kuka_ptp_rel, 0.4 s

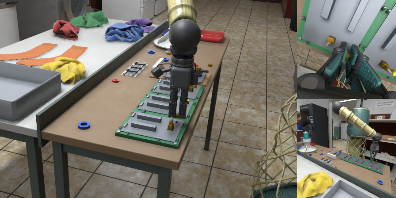R joints 94 19 58 98 -90 -59 103, 694 28 55, -1 0 -100, -43 -90 0, 9. Torso joints 776. Camera 1073 864 515, -29 -86 -42, -95 30 5

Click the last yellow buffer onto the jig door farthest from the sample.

PTP_REL {A1 -1.28, A2 -0.25, A3 -0.08, A4 -0.79, A5 -1.00, A6 0.38, A7 0.09}
GRIP(0.0)
SET_torso({t1 -0.9})
